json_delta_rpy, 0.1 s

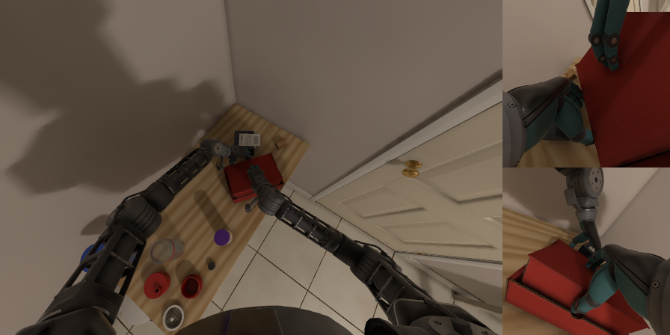R 448 -29 941, 17 5 -98, 95 24 17, 81, tips 16 2 125, 21 96 125, 4 99 125, -13 93 122. L 577 28 885, -1 0 -100, -32 95 0, 64, tips 15 -6 124, 21 -87 125, 4 -84 125, -13 -85 121. Base. Camera 217 -4 1682, 38 -3 -93, -7 -100 0

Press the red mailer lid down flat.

{"right": {"position": {"x": -2.1, "y": -0.5, "z": -0.9}, "grip": 0.69, "thumb": {"thumb_x": 0.4, "thumb_y": -2.3, "thumb_z": 0.1}, "index": {"index_x": 0.2, "index_y": 2.2, "index_z": -0.5}, "middle": {"middle_x": 0.1, "middle_y": 2.5, "middle_z": -0.2}}, "left": {"grip": 0.69, "index": {"index_x": 0.1, "index_y": 1.3, "index_z": 0.0}}}
